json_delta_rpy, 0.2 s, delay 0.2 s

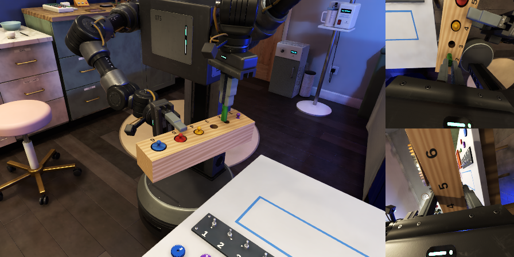R 454 360 111, 26 96 -4, -7 -3 -100, 61. L 359 417 207, -1 -4 -100, -24 -97 4, 9. Camera 877 751 482, -66 -56 -51, -66 75 3

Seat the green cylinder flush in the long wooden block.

{"right": {"grip": 0.45}}
